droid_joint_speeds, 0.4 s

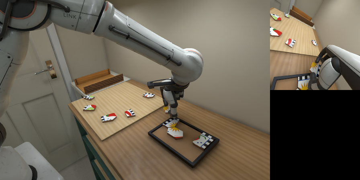R joints 34 33 91 30 66 -124, 639 -222 54, 4 2 -100, 73 69 4, 28, tips 24 32 156, 24 98 157, 9 64 89, -15 61 80, -31 60 72. Torso joints 503. Base. Camera 113 -495 455, 68 59 -44, 61 -78 -11

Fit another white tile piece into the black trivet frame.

[0.22, 0.54, -0.86, -0.91, 1.26, -1.15, 0.91, 0.000, 0.000, 0.000, 0.000, 0.000, 0.000, 0.000, 0.000, 0.000, 0.000, 0.000, 0.000, 0.000, 0.000, 0.000, 0.000, 0.000, 0.000, 0.000]
